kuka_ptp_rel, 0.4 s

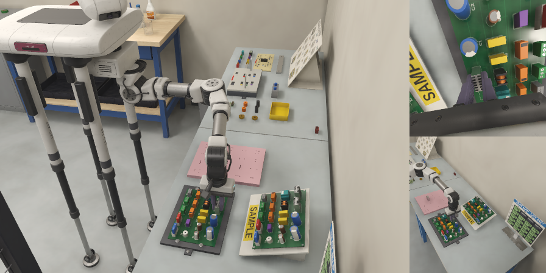R joints 0 96 97 82 83 84 8, 684 -386 24, 0 1 -100, -100 0 0, 16. Torso joints 630. Base. Camera 885 -1240 952, -22 78 -58, 97 24 -4

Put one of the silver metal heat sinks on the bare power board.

PTP_REL {A1 -0.06, A2 -0.02, A3 -0.01, A4 0.09, A5 0.04, A6 -0.08, A7 -0.04}
GRIP(30.7)
